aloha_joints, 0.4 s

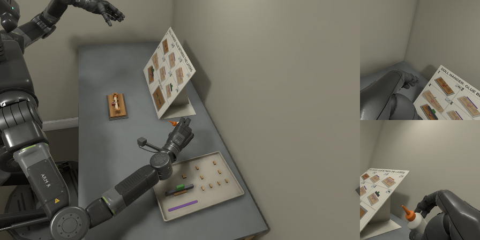R joints 13 63 -4 99 140 -24 -53, 557 -339 121, 53 63 -57, 69 8 72, 31, tips 15 23 124, 24 68 125, 6 69 125, -10 43 56, -22 41 51. L joints 80 55 -31 120 59 -89 106, 542 228 330, 46 -64 -61, -78 -63 7, 96, tips 15 12 123, 21 -106 124, 4 -106 125, -13 -107 122, -28 -104 102. Torso joints 179. Base. Camera 151 -847 818, 44 55 -71, 84 -54 9
[1.392, 0.962, -0.543, 2.099, 1.027, -1.559, 1.853, 1.00, 0.015, 0.012, 0.123, 0.021, -0.106, 0.124, 0.004, -0.106, 0.125, -0.013, -0.107, 0.122, -0.028, -0.104, 0.102, 0.234, 1.091, -0.067, 1.724, 2.440, -0.425, -0.932, 0.32, 0.015, 0.023, 0.124, 0.024, 0.068, 0.125, 0.006, 0.069, 0.125, -0.010, 0.043, 0.056, -0.022, 0.041, 0.051, 0.179, 0.000, 0.000, 0.000]

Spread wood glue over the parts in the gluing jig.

[1.398, 0.961, -0.542, 2.099, 1.030, -1.564, 1.853, 1.00, 0.015, 0.012, 0.123, 0.021, -0.106, 0.124, 0.004, -0.106, 0.125, -0.013, -0.107, 0.122, -0.028, -0.104, 0.102, 0.399, 1.192, -0.216, 1.446, 2.460, -0.533, -0.456, 0.17, 0.016, 0.032, 0.122, 0.023, 0.063, 0.124, 0.006, 0.065, 0.124, -0.010, 0.043, 0.055, -0.021, 0.041, 0.051, 0.178, 0.000, 0.000, 0.000]
